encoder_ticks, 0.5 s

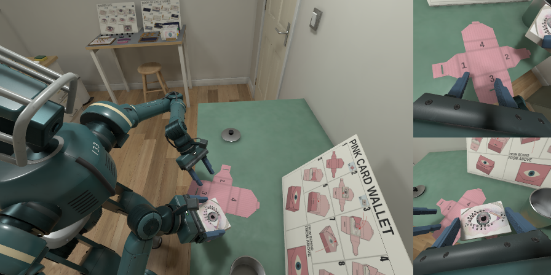R joints 56 23 -49 123 -139 88 35, 471 -1 112, 60 47 -65, 61 -79 0, 99. L joints 56 62 -53 138 -120 77 42, 412 165 53, 52 -30 -80, -48 -88 1, 56. Torso joints 267. Base. Camera 545 -242 680, -19 69 -70, 97 22 -6
2687,2312,1491,3451,468,3045,2446,99,2687,2751,1440,3623,686,2926,2525,56,267,0,0,2048

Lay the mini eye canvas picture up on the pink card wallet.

2742,2184,1363,3394,301,3153,2659,94,2624,2894,1483,3507,948,2664,2072,56,267,0,0,2048
